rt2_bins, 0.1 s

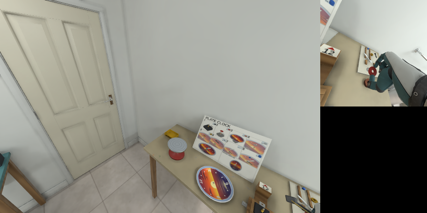R 421 -589 926, 21 -20 -96, 63 -72 28, 15, tips 17 26 107, 17 67 108, 6 44 63, -10 41 57, -22 42 52. Base. Head 12 25. Camera 81 12 1571, 88 18 -43, 20 -98 0

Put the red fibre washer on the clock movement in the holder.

0 128 146 129 131 130 128 255 128 128 128 128 128 128 128 128 128 128 128 128 128 128 128 128 128 128 128 128
